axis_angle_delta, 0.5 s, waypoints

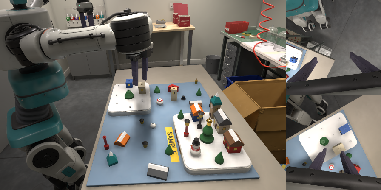R 427 -207 110, -4 8 -100, 94 34 -1, 55. L 373 235 263, 0 0 -100, 0 100 0, 128. Base. Camera 42 -856 473, 45 74 -51, 83 -55 -6

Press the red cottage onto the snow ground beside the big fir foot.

right position: 7.0 -1.8 0.2; rotation: -0.06 -0.01 -1.00 37.9
left position: 0.0 0.0 0.0
base: 0.0 0.0 0.0
